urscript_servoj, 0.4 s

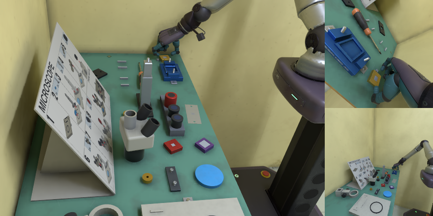R joints 80 57 38 96 3 8 -82, 462 -396 20, 5 -26 -96, 99 16 0, 32, tips 16 15 108, 16 79 109, 6 43 74, -10 40 66, -21 39 60. Torso joints 648. Base. Camera 727 803 637, -19 -79 -59, -98 16 10
servoj([1.3972, 0.9975, 0.6579, 1.6674, 0.0592, 0.1317, -1.4342])
rq_move(171)
set_thumb([0.016, 0.015, 0.108])
set_index([0.016, 0.079, 0.109])
set_middle([0.006, 0.043, 0.074])
set_ring([-0.010, 0.040, 0.066])
set_little([-0.021, 0.039, 0.060])
set_torso([0.648])
set_base([0.000, 0.000, 0.0000])

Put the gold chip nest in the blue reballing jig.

servoj([1.3987, 0.9939, 0.6587, 1.6758, 0.0595, 0.1253, -1.4336])
rq_move(170)
set_thumb([0.016, 0.014, 0.108])
set_middle([0.006, 0.043, 0.075])
